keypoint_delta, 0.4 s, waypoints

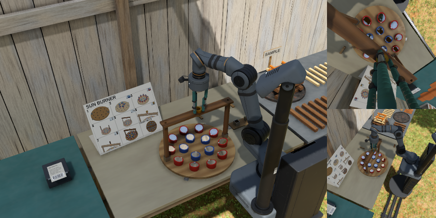R 131 1109 1413, -1 100 0, 38 0 -93, 39. Base. Camera 1409, -3 62 79, 100 4 0

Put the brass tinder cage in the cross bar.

R500500499495500518508501486 B500500500
